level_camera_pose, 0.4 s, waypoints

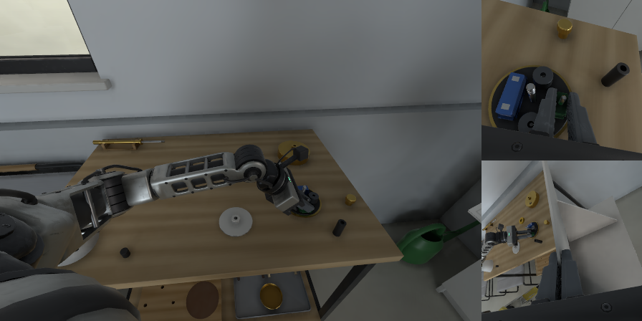R 616 90 58, -41 65 64, 87 49 5, 3. L 167 410 332, 71 70 7, 9 1 -100, 15. Base. Head 31 39. Camera 1241, 0 63 78, 100 0 0
R654522264459565564587549505003 L542602333571570507509501400015 B500500500 E500500

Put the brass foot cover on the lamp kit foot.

R654522264459565564587549506000 L542602333571570507510500400029
